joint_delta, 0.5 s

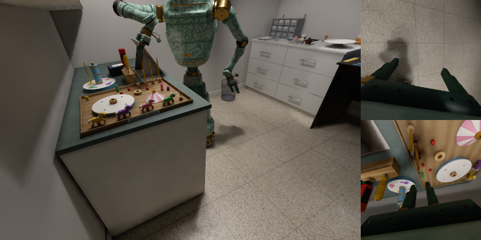R joints 110 34 -110 112 -149 113 -92, 506 -208 1017, 37 -39 -85, 71 70 -1, 24. L joints -30 34 -61 65 -24 -63 62, -124 393 538, 8 46 -89, 84 45 31, 110. Torso joints 338. Base. Camera 1450 408 1233, -78 -30 -55, -32 94 -6

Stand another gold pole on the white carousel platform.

R491485501496499501513500 B500500500
